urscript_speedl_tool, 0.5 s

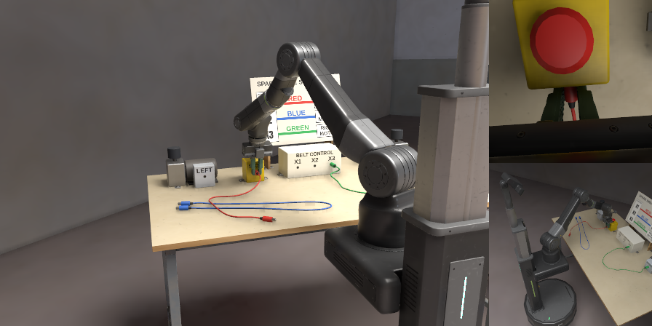R 34 459 1597, -4 98 18, 97 0 24, 15. Base. Camera 509, -1 26 97, 100 3 0

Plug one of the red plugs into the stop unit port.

speedl(in_tool([-0.015, 0.000, -0.002, 0.00, 0.00, 0.00]), a=5)
rq_move(254)
set_base([0.001, 0.000, -0.001])
